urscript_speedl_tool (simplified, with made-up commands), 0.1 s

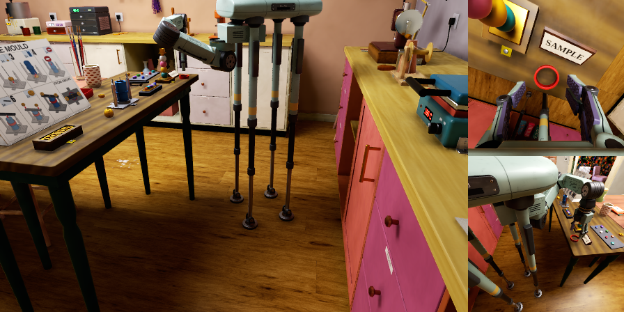R -291 353 1907, 0 100 0, -15 0 99, 74. Base. Camera 1285, 0 43 90, 100 1 0

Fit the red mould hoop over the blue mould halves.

speedl(in_tool([0.009, 0.004, 0.060, 0.00, 0.00, 0.09]), a=5)
rq_move(98)
set_base([0.000, 0.000, 0.00])
